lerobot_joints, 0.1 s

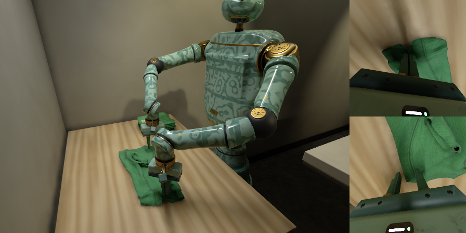R joints 83 16 -117 82 -117 68 -34, 454 -81 33, 1 1 -100, 100 -7 0, 36. L joints 62 32 -79 71 92 -89 -65, 517 226 32, 0 -1 -100, 75 -66 0, 2. Torso joints 392. Base. Camera 717 712 560, -40 -82 -40, -90 44 0
{"right_j1.pos": 82.8, "right_j2.pos": 16.1, "right_j3.pos": -117.5, "right_j4.pos": 82.0, "right_j5.pos": -117.3, "right_j6.pos": 67.9, "right_j7.pos": -33.6, "right_grip.pos": 33, "left_j1.pos": 62.0, "left_j2.pos": 31.9, "left_j3.pos": -78.9, "left_j4.pos": 71.1, "left_j5.pos": 92.2, "left_j6.pos": -89.0, "left_j7.pos": -65.4, "left_grip.pos": 2, "t1.pos": 392.4, "forward.pos": 0.0, "left.pos": 0.0, "turn_left.pos": 0.0}

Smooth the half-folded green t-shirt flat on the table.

{"right_j1.pos": 82.6, "right_j2.pos": 16.0, "right_j3.pos": -117.5, "right_j4.pos": 81.6, "right_j5.pos": -117.3, "right_j6.pos": 67.8, "right_j7.pos": -33.7, "right_grip.pos": 33, "left_j1.pos": 62.0, "left_j2.pos": 31.9, "left_j3.pos": -78.9, "left_j4.pos": 71.1, "left_j5.pos": 92.2, "left_j6.pos": -89.0, "left_j7.pos": -65.3, "left_grip.pos": 0, "t1.pos": 392.4, "forward.pos": 0.1, "left.pos": 0.0, "turn_left.pos": 0.0}
